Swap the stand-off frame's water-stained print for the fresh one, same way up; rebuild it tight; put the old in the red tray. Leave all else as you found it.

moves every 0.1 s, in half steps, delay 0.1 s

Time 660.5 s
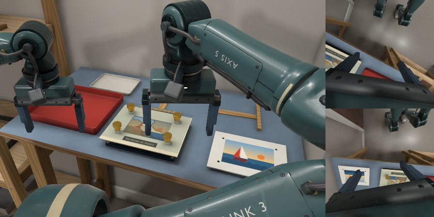C535 R508588354500600499400500499110e548545292 L439603375500600501400500498110e367566361

hold
B505501500
B518504500
B532507500
B539509500
B535508500
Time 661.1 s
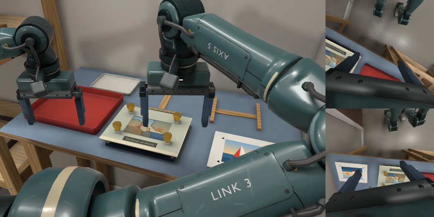C535 R505588366500600499400500499110e546546303 L436604387500600501400500498110e364566373

B523505500
hold
hold
hold
hold
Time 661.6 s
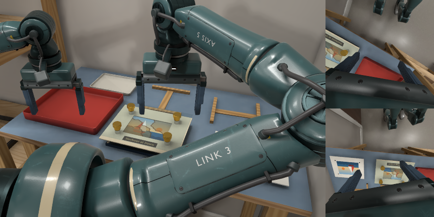C535 R504588371500600500400500499110e544545309 L435603392500600501400500498110e363566378

hold
hold
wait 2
R502500501500502500500
R503500499500506500500
R504502499501512503500
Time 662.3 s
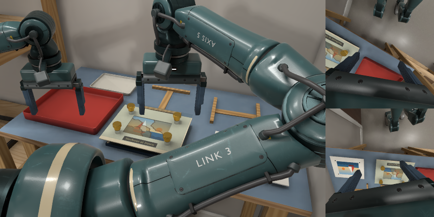C535 R504588371500600499400500499110e544546309 L435603393500600501400500498110e363566378

R507502498501518504500
R511502499501522504500
R511504499501526504500
R511504498501532504500e504510487
R513504498500536506500e505510485
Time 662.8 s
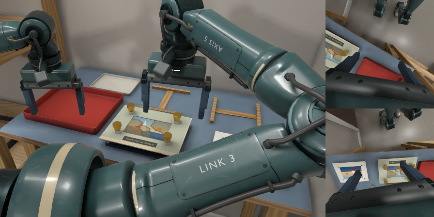C535 R507589371496600501402496520110e546549307 L435603393500600501400500498110e363566378

R513506498499540508500e507516485
R513508498499544508500
R513510498497548509500
R513510500496550511500
R513514500496552513500
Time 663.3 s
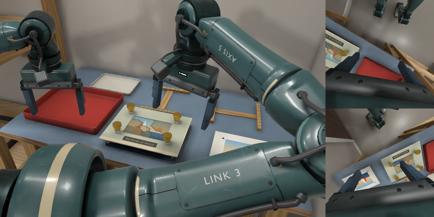C535 R510591371489599502419489558110e549556303 L435603393500600501400500498110e363566378

R510514501494556513500
R508516503491558514500
R505516504491560514500
R500518506489560515500e506532500
R496520507486560516500e505532504
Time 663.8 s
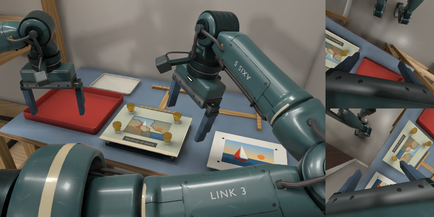C535 R512595371478597505463487592110e551566302 L435603393500600501400500498110e363566378

R492520510484560516500e505536510
R489518513482562515500e505540516
R485518514478560516500e504538520
R480518516476560515500e501536523
R477518518475560513500e499536527
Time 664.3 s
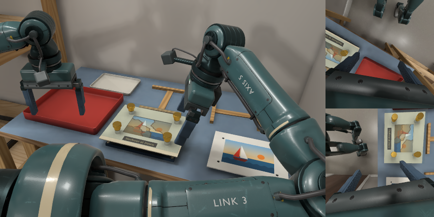C535 R509600375466594504520503598110e552576307 L435603393500600501400500498110e363566378

R472516520473558512500e498530531 Le501500498
R470512521473556510500e499526535
R466508525472558507500e495522539
R463510523471556505500e495516540
R461506523472554503500e492510542
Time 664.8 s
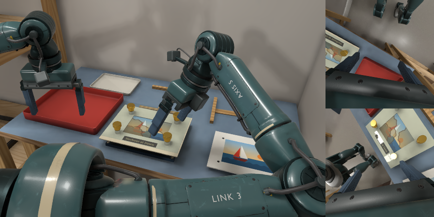C535 R501603380459591501566529569110e551582317 L435603393500600501400500498110e363566378

R461504521470552501500e488508547
R461502521471552499500e489500545
R461500521472552495500e487494544
R462496519473550493500e484492547
R464494519476550490500e485484544
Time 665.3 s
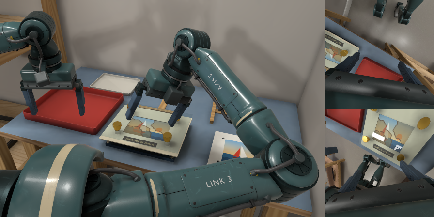C535 R491604386460592496590540520110e547582330 L435603393500600501400500498110e363566378

R466494518479548489500e484480541
R469492517479548487500e485478539
R472492514482548485500e482474536 Le500498500
R475492513484548484500e483474530
R477490513486546485500e482470530
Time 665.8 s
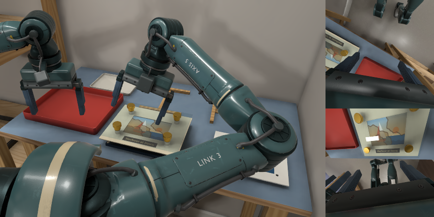C535 R482602391469595494591527470110e542576340 L435604393500600501400500498110e363566378

R481490513489546484500e483466524
R484490511491544482500e485468520
R486488510493542483500e482468521
R490490509495540484500e483470518
R493490508496538486500e485468512
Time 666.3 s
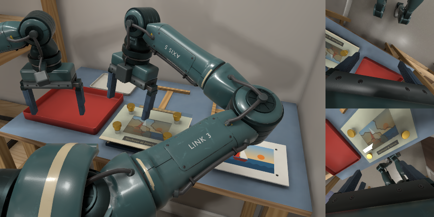C535 R478599394483598495574510433110e538567346 L435603393500600501400500498110e363566378

R495490509498536487500e486470510
R495488509500534487500e487472508
R497490508502530488500e487474506
R498490506501526490500e490478505
R499492504501522492500e490480505
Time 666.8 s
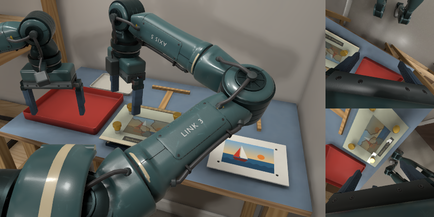C535 R476597396494600498549501413110e534560349 L435603393500600501400500498110e363566378

R501494504503518492500e493482502
R501496504502516494500
R501496503501512496500
R500496500501506496500
R500498500501502498500
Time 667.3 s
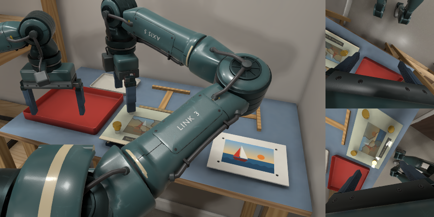C535 R477595397499600500536500407110e532557349 L435603393500600501400500498110e363566378

hold
hold
hold
R489504509500510500489 L491502503500512500489e490492499
R476508521500518500478 L480504510500522500478e480482497
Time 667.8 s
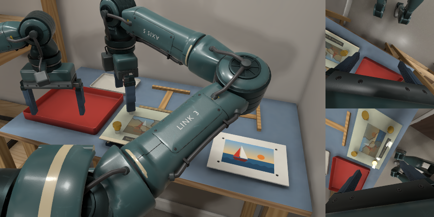C535 R476595398500600500532500405107e532556350 L434604393500600501400500502109e362566378

R457514538500520500500 L463506517500526500500
R445520551500522500480e449488546 L451508521500526500478
R435526560500522500500 L440510526500526500500
R433524562500522500487 L438512528500526500485
R431524561502522501500 L440512528498526499500
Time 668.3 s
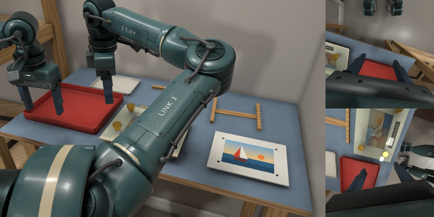C535 R463600410500600499515499401073e521555360 L422606398500600501403500524073e353566378

R430524563502522501487 L440510528500526500487
R430526565503520499500 L438510528500526500500
R432524564503520499492 L438512528500526500492
R435524560502522501500 L440510526500526500500
R439522555502522501500 L447508524500526500500
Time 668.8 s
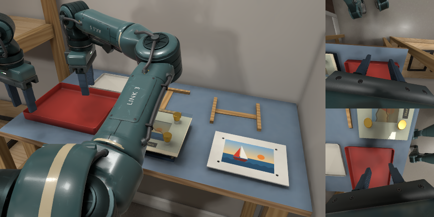C535 R442607428500600500492500400050e494557375 L404609407501600500413500550050e337570375

R454516542502522501500 L460506518499526502500
R470510528502520501500 L473506512499524502500
R487504514502512501500 L487502506500514500500
hold
hold
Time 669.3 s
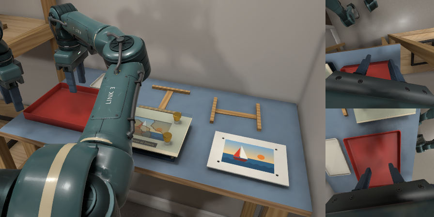C535 R435610435500600500479500402050e483560377 L397610410500600500423500563050e333571374

hold
hold
hold
B499496494
B498490484
B497482472
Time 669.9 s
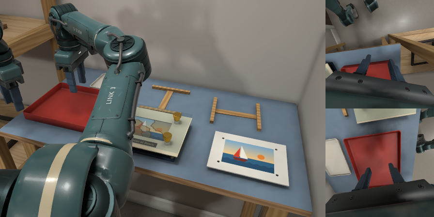C535 R437610435500600500478500403050e486560376 L399610410501600500423500564050e337571376

L504500499 B496476463
B496471455
B495469451
B494467449
B494468450
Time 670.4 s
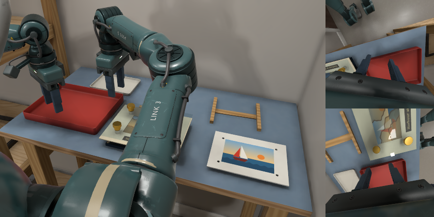C535 R470610428500600500464500407050e509560364 L429610409500600500433500574050e360571383

B495471454
B496475459
B497480468
B498486478
B499493489
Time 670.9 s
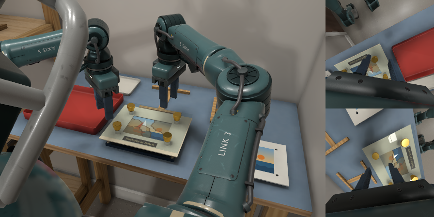C535 R509610414500600501449500414050e537560343 L466610401500600500446500584050e395571388

hold
hold
B500500500
hold
hold
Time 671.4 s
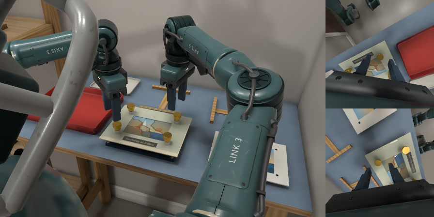C535 R511610413500600500448500415050e538560342 L468610401500600500447500585050e395571388

hold
hold
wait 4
R503500499 L502500501
hold
hold
